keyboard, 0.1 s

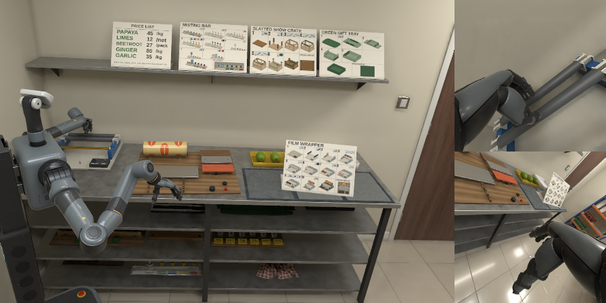R -237 945 1423, 0 100 0, 81 0 59, 96, tips 17 -13 122, 29 106 123, 6 107 125, -18 107 121. L -891 997 2274, -1 99 17, 1 17 -99, 37, tips 17 -20 124, 26 -73 125, 6 -73 125, -15 -73 121. Base. Camera 1131, 2 43 90, 100 -6 0

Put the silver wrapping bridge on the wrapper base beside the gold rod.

L> x1
